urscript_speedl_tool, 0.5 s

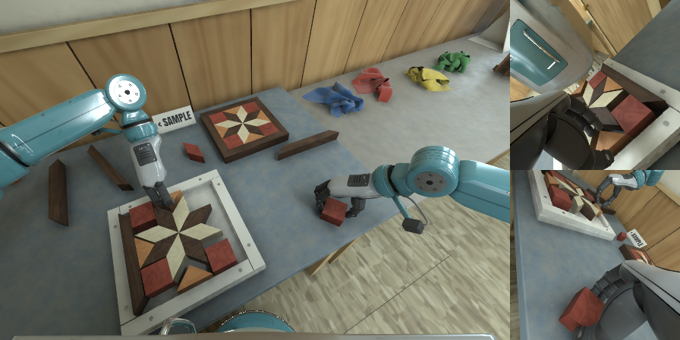R 196 488 253, 0 100 0, -90 0 43, 49, tips 15 13 125, 21 77 126, 4 76 126. L -218 444 270, 0 100 0, -44 0 90, 32, tips 15 -22 124, 22 -69 126, 4 -70 125. Base. Camera 518, 0 80 61, 100 0 0

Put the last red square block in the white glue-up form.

speedl(in_tool([0.000, 0.000, 0.000, 0.00, 0.00, 0.00]), a=5) # right
rq_move(168) # right
set_thumb([0.002, 0.022, -0.004]) # right
set_index([-0.002, -0.010, -0.002]) # right
set_middle([0.000, -0.002, -0.003]) # right
speedl(in_tool([0.000, 0.000, -0.001, 0.00, 0.00, 0.00]), a=5) # left
rq_move(168) # left
set_thumb([0.000, 0.000, 0.000]) # left
set_index([-0.002, -0.001, 0.000]) # left
set_middle([0.000, 0.000, 0.000]) # left
set_base([0.000, 0.000, 0.000])
